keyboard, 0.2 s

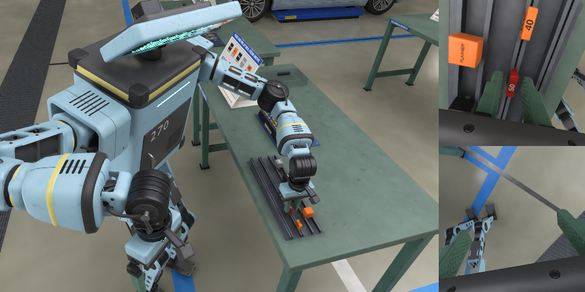R -102 620 360, 0 100 0, -47 0 -88, 110. L 298 911 759, 0 100 0, -97 0 -26, 25. Base. Camera 952, 2 64 77, 100 -4 0

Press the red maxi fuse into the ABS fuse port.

L> a1 f3
